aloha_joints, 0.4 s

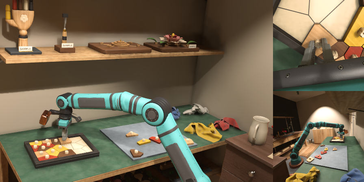R joints -27 32 71 0 76 -23, 862 414 46, -1 0 -100, -77 64 1, 17. Camera -676 1107 896, 76 -58 -30, -58 -81 10
[-0.476, 0.561, 1.245, 0.005, 1.334, -0.398, 0.15]

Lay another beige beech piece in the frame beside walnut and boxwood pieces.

[-0.476, 0.563, 1.246, 0.005, 1.330, -0.398, 0.00]
